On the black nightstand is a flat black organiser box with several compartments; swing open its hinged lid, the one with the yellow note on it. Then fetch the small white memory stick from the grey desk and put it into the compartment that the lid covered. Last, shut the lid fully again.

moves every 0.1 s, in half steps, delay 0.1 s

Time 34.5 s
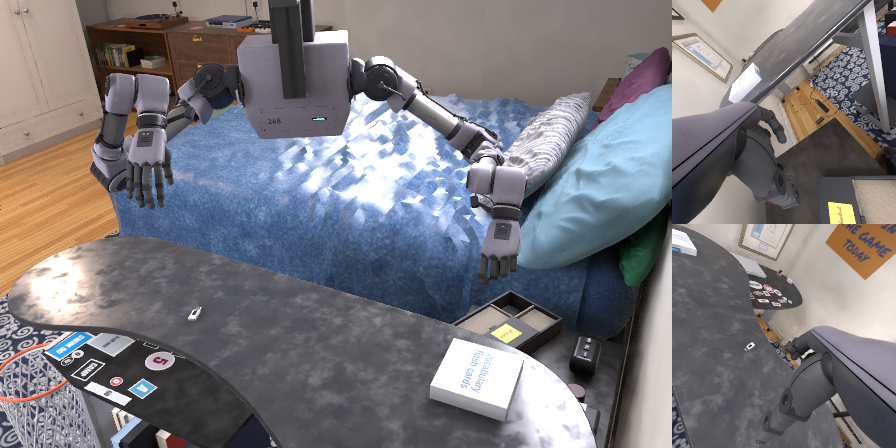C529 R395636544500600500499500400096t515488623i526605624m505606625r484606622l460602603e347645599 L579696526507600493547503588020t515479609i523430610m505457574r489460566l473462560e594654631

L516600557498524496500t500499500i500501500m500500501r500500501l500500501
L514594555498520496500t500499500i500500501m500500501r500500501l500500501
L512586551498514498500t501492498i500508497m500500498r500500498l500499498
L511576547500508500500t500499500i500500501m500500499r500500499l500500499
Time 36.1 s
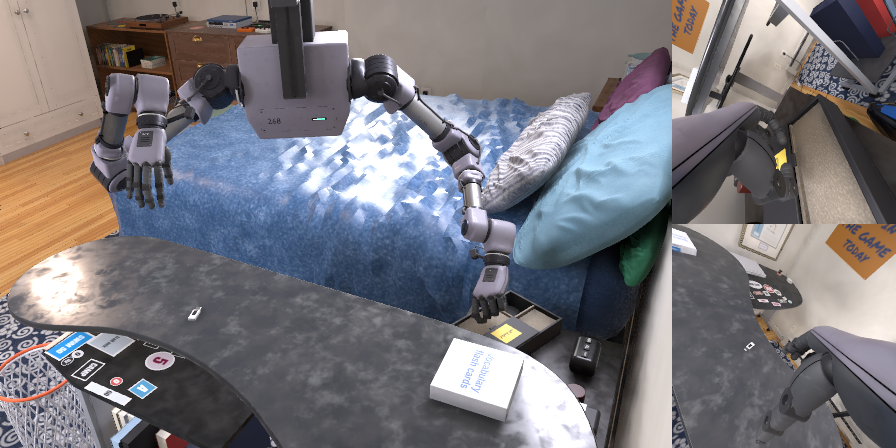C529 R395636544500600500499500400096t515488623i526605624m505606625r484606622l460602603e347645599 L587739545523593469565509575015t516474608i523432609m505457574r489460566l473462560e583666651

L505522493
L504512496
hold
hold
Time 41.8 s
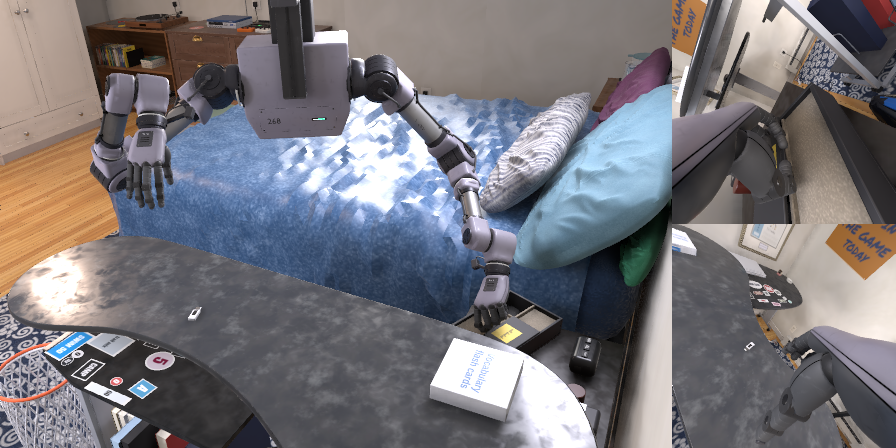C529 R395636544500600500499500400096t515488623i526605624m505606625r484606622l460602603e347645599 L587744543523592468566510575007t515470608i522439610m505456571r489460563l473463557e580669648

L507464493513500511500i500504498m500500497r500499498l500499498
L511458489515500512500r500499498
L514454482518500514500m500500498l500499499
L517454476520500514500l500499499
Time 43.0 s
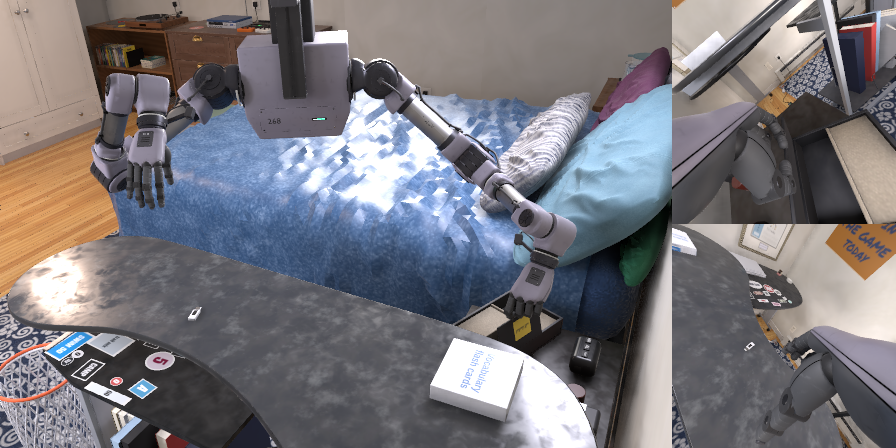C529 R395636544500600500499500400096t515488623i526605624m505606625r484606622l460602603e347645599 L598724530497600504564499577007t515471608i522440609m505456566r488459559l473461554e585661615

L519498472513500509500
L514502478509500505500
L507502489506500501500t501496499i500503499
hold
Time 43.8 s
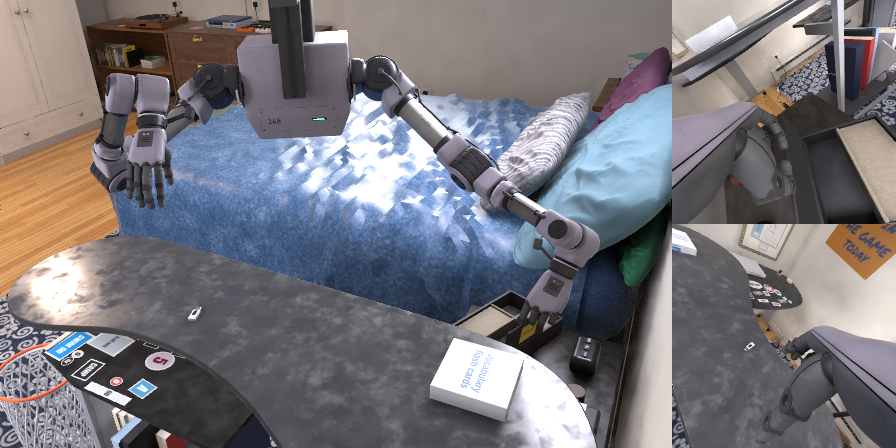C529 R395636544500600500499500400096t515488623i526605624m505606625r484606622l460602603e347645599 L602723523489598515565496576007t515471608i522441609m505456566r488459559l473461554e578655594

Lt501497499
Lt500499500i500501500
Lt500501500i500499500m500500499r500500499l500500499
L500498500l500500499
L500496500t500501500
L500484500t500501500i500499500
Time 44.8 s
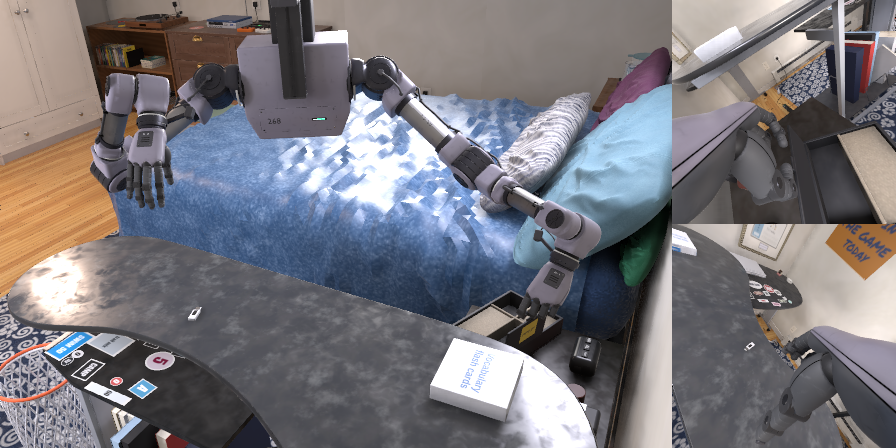C529 R395636544500600500499500400096t515488623i526605624m505606625r484606622l460602603e347645599 L601716522489598515565495576015t515476608i522435609m505457568r489459560l473461555e581655597

L445426480498504500500i500497500r500500504l500501503
L431424475498506500500m500500503r500500503l500500502
L429424474498508500500
L424424472496512500500l500500501
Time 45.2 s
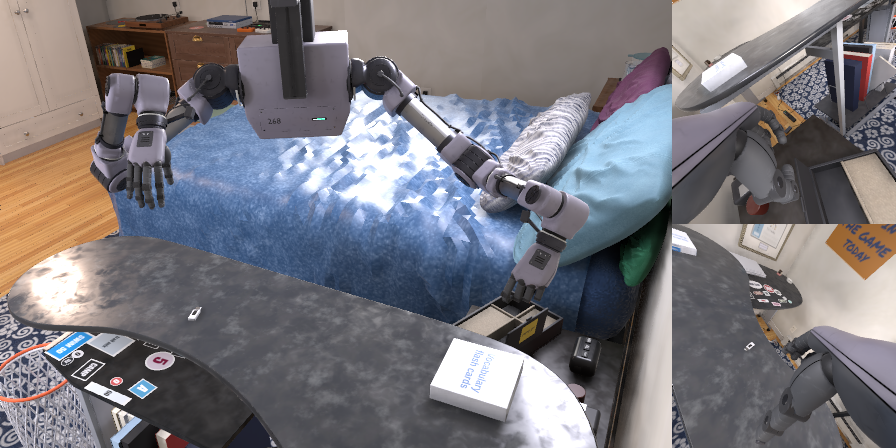C529 R395636544500600500499500400096t515488623i526605624m505606625r484606622l460602603e347645599 L590700518490598514567496574018t516476608i523431609m505457573r489460565l473462559e582657602

L424426470496514500500
L420430471496516500500
L414434469494518499500
L410442470494520499500
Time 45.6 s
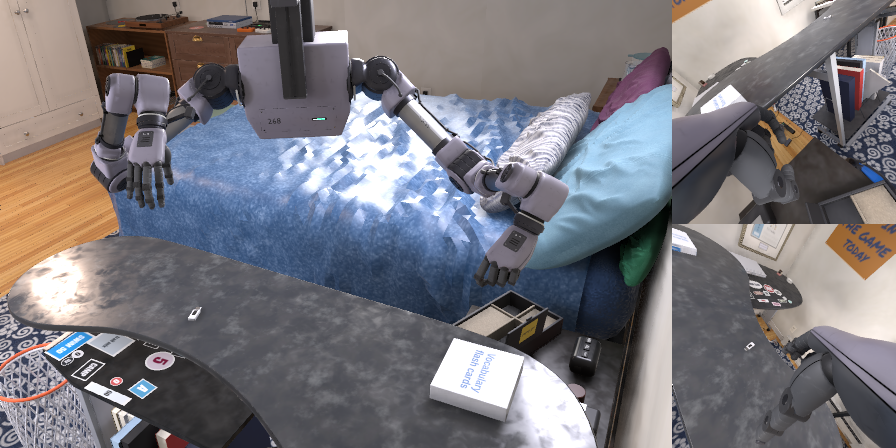C529 R395636544500600500499500400096t515488623i526605624m505606625r484606622l460602603e347645599 L573685512492599512574498567018t516476608i523431609m505457574r489460566l473462559e578658597

L408450468494520499500
L402460465494520499500
L400468465494518499500
L398480467496518498500
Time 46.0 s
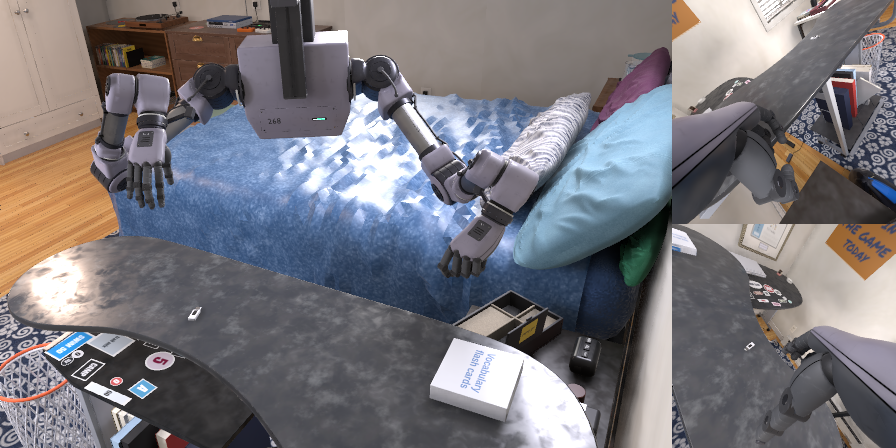C529 R395636544500600500499500400096t515488623i526605624m505606625r484606622l460602603e347645599 L554675505495600508583499556018t516476608i523431609m505457574r489460566l473462559e565660586

L396486465496520496500
L391494464494520497500
L391498464494518499500
L398502467494516499500
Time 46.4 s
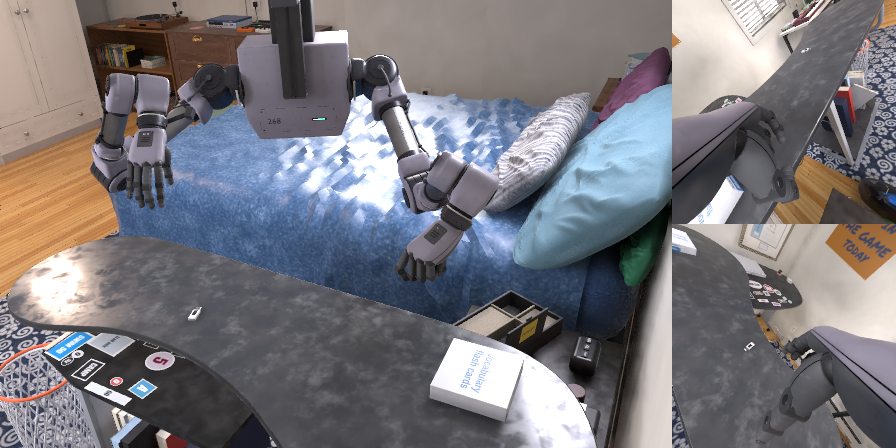C529 R395636544500600500499500400096t515488623i526605624m505606625r484606622l460602603e347645599 L532673498498600504590500544018t516476608i523431609m505457574r489460566l473462559e546660575

L396502465494516499500
L396502465496514496500
L396504465496512498500
L400506467496510498500
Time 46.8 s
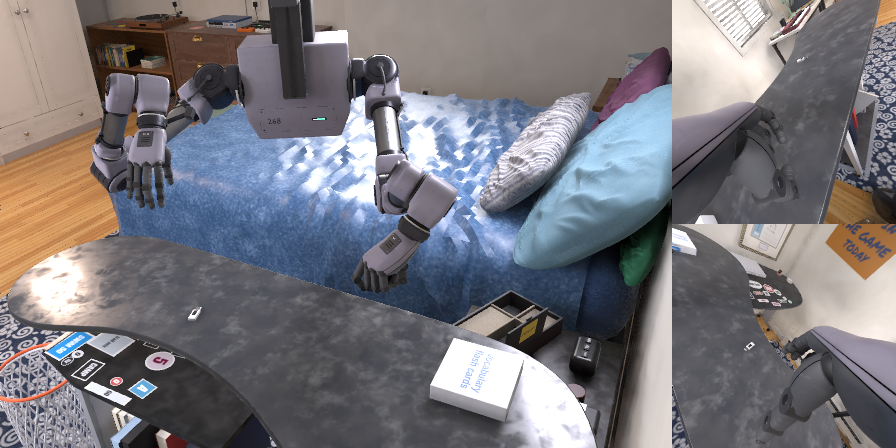C529 R395636544500600500499500400096t515488623i526605624m505606625r484606622l460602603e347645599 L510673490500600502594500534018t516476608i523431609m505457574r489460566l473462559e527657568

L410508468496506498500
L418508471498504498500
L431508475
L454504485
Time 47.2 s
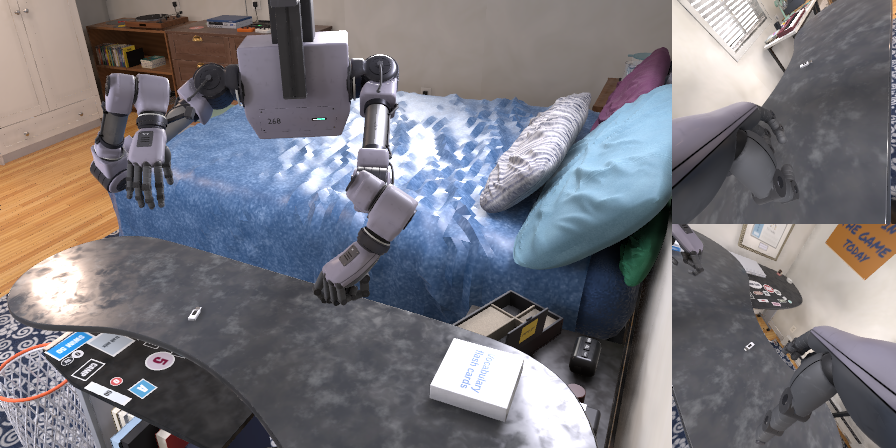C529 R395636544500600500499500400096t515488623i526605624m505606625r484606622l460602603e347645599 L494675484500600500595500530018t516476608i523431609m505457574r489460566l473462559e512650565

hold
L498500498
hold
L500500500
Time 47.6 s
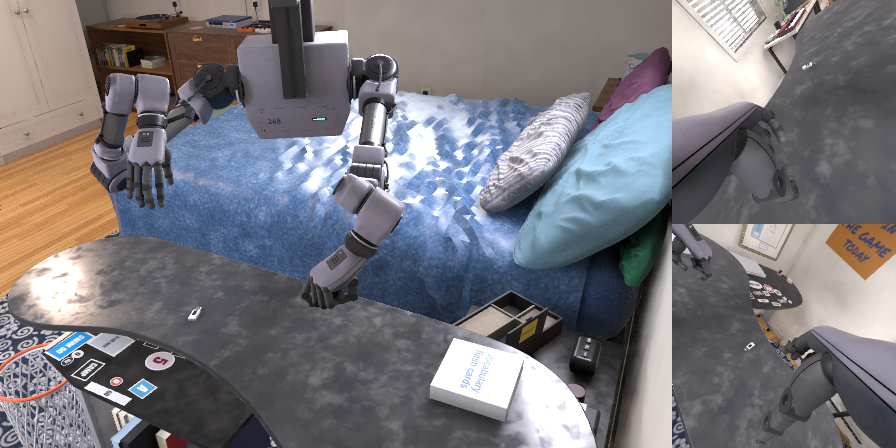C529 R395636544500600500499500400096t515488623i526605624m505606625r484606622l460602603e347645599 L488675482501600500595499530018t516476608i523431609m505457574r489460566l473462559e509647564

hold
hold
B499496494
B495487479
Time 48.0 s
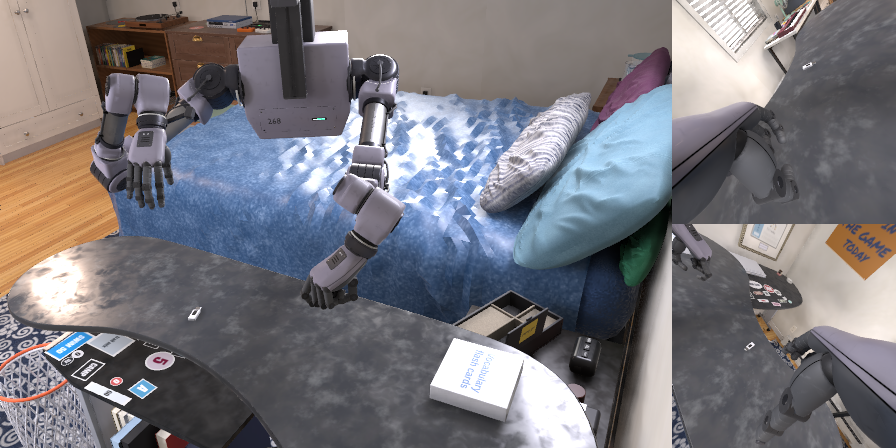C529 R395636544500600500498500400096t515488623i526605624m505606625r484606622l460602603e347645599 L488675482501600500596500530018t516476608i523431609m505457574r489460566l473462559e509647564

B490476461
B486466445
B484461437
B484460434
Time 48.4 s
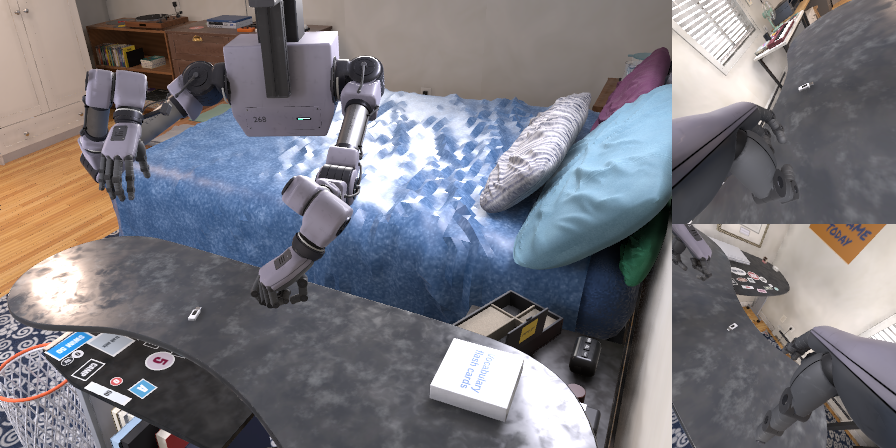C529 R372636559500600500486500401096t515488623i526605624m505606625r484606622l460602603e334645615 L457675486500600500598500518018t516476608i523431609m505457574r489460566l473462559e492647564

B485464440
B488470450
B492480467
B497492485
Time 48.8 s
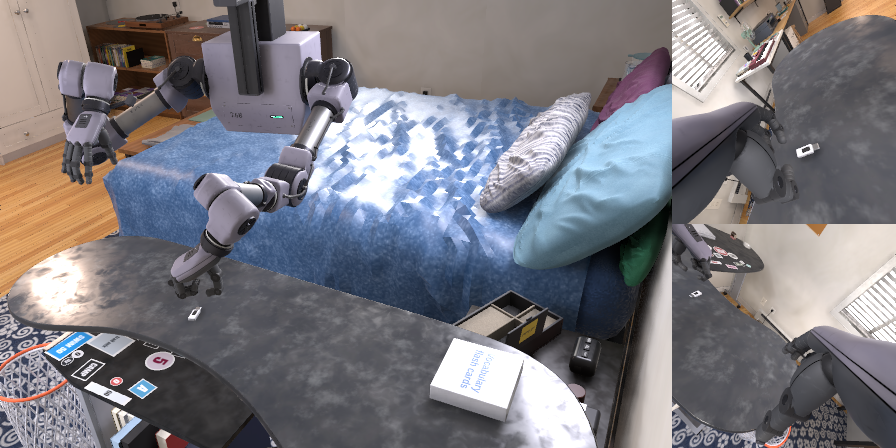C529 R344636582500600500470500405096t515488623i526605624m505606625r484606622l460602603e315645646 L415676497500600500600500501018t516476608i523431609m505457574r489460566l473462559e461647568

hold
hold
hold
hold
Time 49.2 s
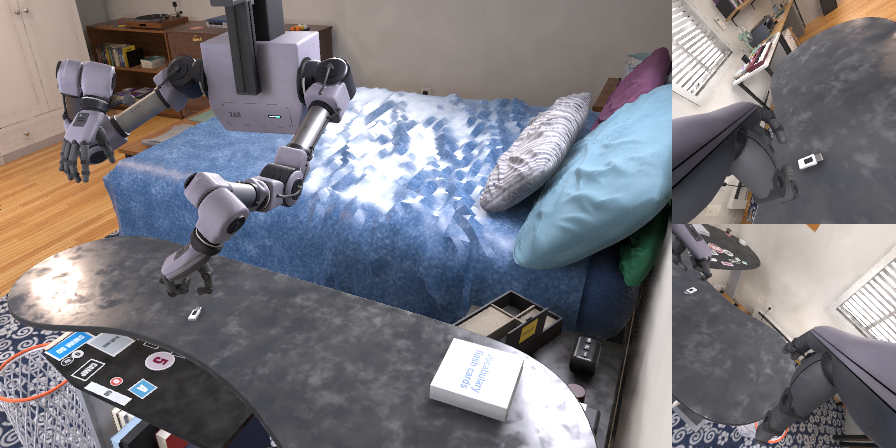C529 R344636584500600500469500405096t515488623i526605624m505606625r484606622l460602603e313645650 L414675497501600499600499500018t516476608i523431609m505457574r489460566l473462559e457647569

hold
hold
L500518504
L499538506
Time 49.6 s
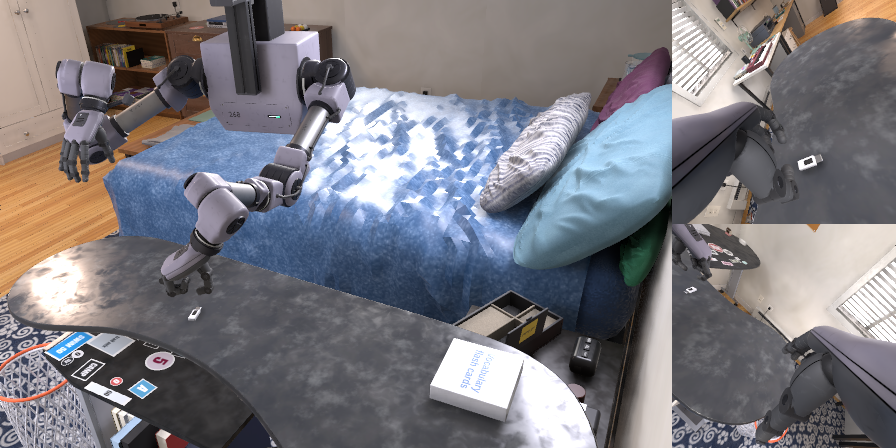C529 R343636584500600500469500405096t515488623i526605624m505606625r484606622l460602603e313645650 L413676497500600499600500500018t516476608i523431609m505457574r489460566l473462559e457648569

L499550510502502500500
L499550508
L500544504
L500538504
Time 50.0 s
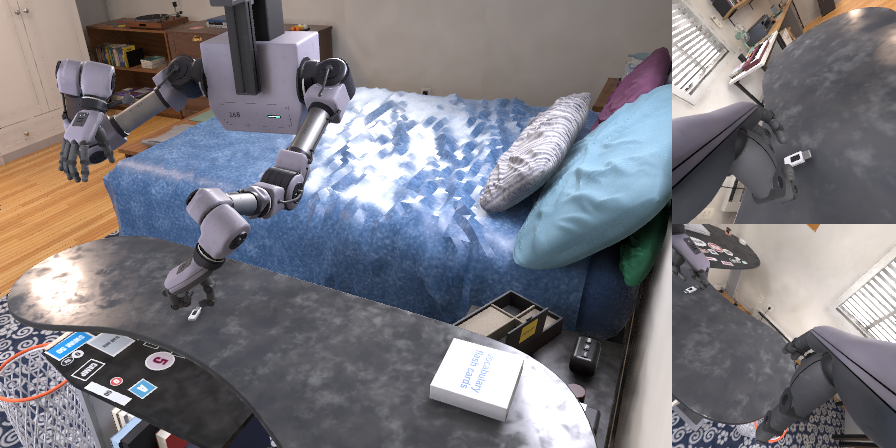C529 R343636584500600500469500405096t515488623i526605624m505606625r484606622l460602603e313645650 L413686499501600501600499499018t516476608i523431609m505457574r489460566l473462559e458651571

L500528502
L500522500
hold
L500504500
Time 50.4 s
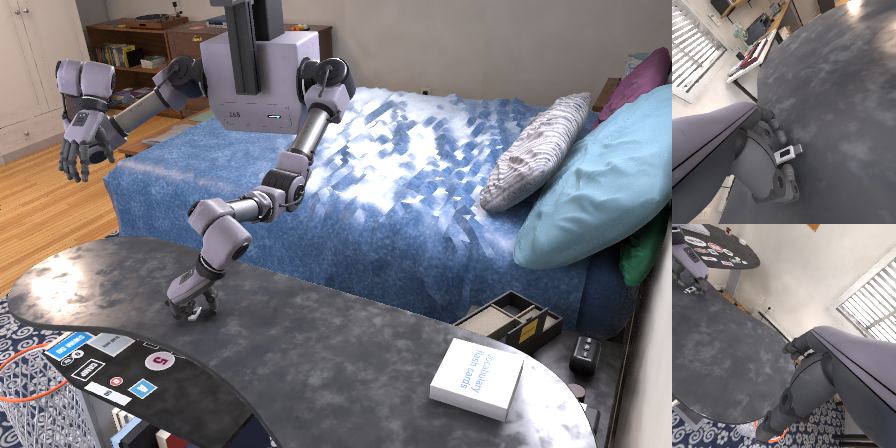C529 R343636584500600500469500405096t515488623i526605624m505606625r484606622l460602603e313645650 L413691499500600500600500499018t516476608i523431609m505457574r489460566l473462559e458653572

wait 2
Lt500498500i500501500
Lt500495500i500504500
hold
Li500504500
Li500504500
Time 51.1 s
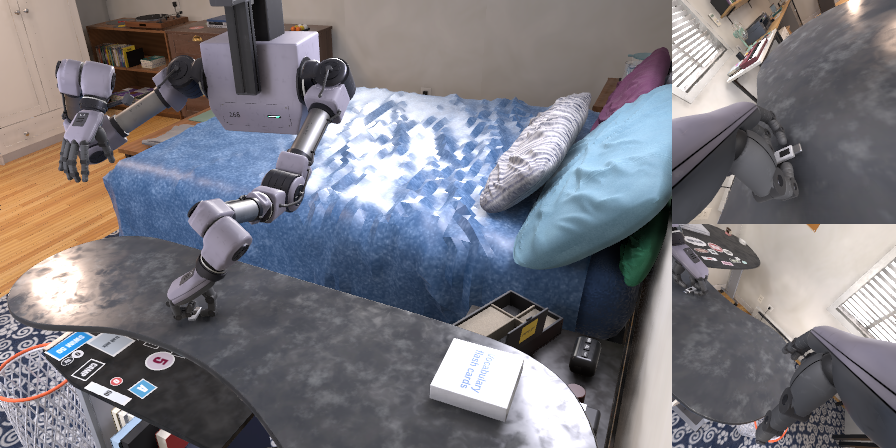C529 R343636584500600500469500405096t515488623i526605624m505606625r484606622l460602603e313645650 L413691499500600500600500499012t516473608i523434609m505457574r489460566l473462559e458653572

Li500504500
Lt500498500i500504500
Lt500497500i500504500
Lt500497500i500504500
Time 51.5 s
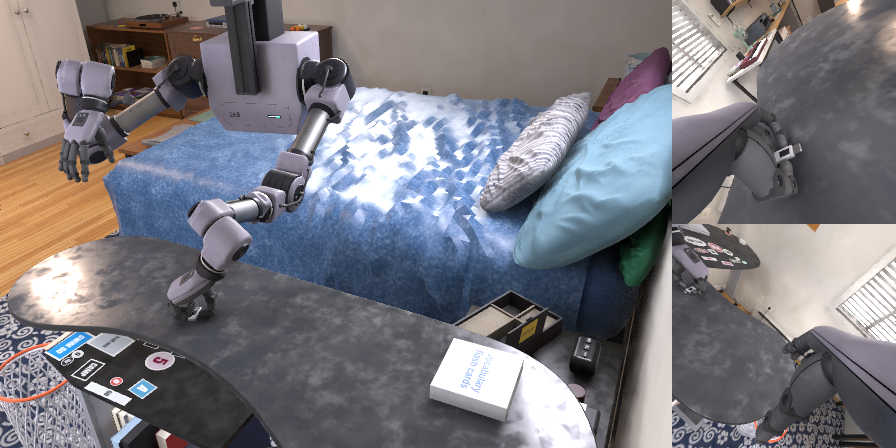C529 R343636584500600500469500405096t515488623i526605624m505606625r484606622l460602603e313645650 L413691499500600500600500499008t516471608i522439609m505457574r489460566l473462559e458653572

Lt500497500i500504500
Lt499500500i500501500
Lt500498499i500502499m500500499r500500499l500500499
L500500500t500496498i500503498m500500497r500500497l500500497
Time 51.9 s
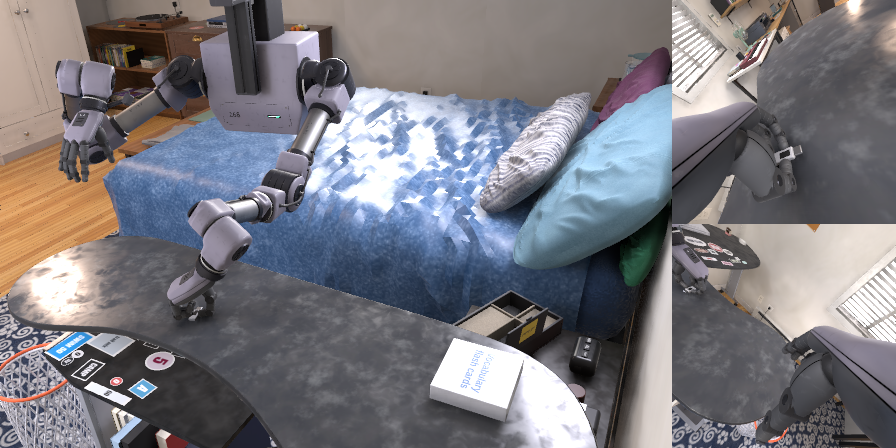C529 R343636584500600500469500405096t515488623i526605624m505606625r484606622l460602603e313645650 L413691499500600500600500499005t516469608i522442609m505457574r489460566l473462559e458653572

L500496500
L500488500t501495499i500505498m500500497r500500497
L500474500m500500497r500500497l500500498
L500464500m500500497l500500498
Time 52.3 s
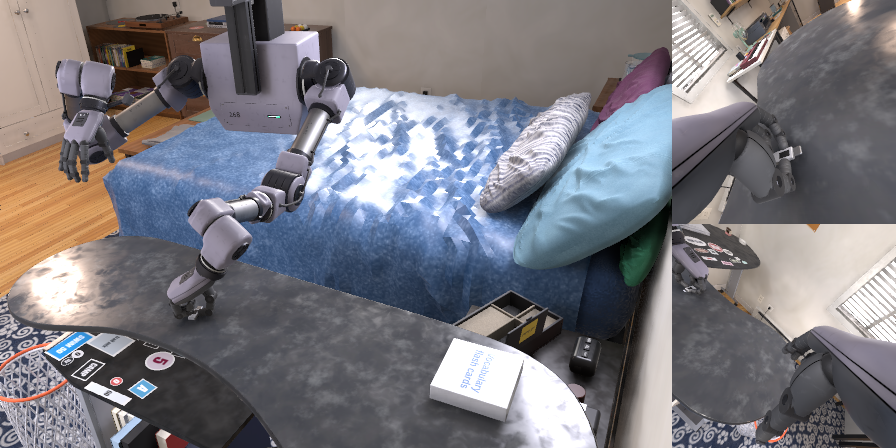C529 R343636584500600500469500405096t515488623i526605624m505606625r484606622l460602603e313645650 L413690499500600500600500499004t515468608i522442609m505457571r489460563l473462557e458653572

L500452498m500500497r500500497l500500498
L500448500m500500497r500499497l500499498
L500460500
Lt501495498m500500497r500499498l500499498
